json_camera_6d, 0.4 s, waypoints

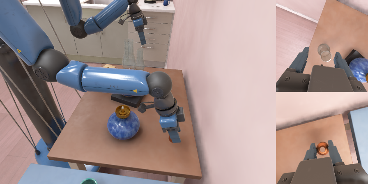R 136 151 556, 35 77 54, -18 62 -76, 35. L 27 -304 903, 27 73 63, 8 63 -77, 72. Base. Camera 552, 2 -77 -63
{"right": {"position": [0.136, 0.151, 0.556], "rotation": [0.919, -0.170, -0.356, -0.181, 0.619, -0.764], "gripper": 0.035}, "left": {"position": [0.027, -0.304, 0.903], "rotation": [0.960, -0.257, -0.113, 0.079, 0.635, -0.769], "gripper": 0.072}, "base": [0.000, 0.000, 0.000]}

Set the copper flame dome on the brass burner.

{"right": {"position": [0.030, 0.058, 0.539], "rotation": [0.929, -0.210, -0.304, -0.111, 0.626, -0.772], "gripper": 0.029}, "left": {"position": [0.028, -0.279, 0.905], "rotation": [0.972, -0.204, -0.115, 0.041, 0.632, -0.774], "gripper": 0.072}, "base": [0.000, 0.000, 0.000]}
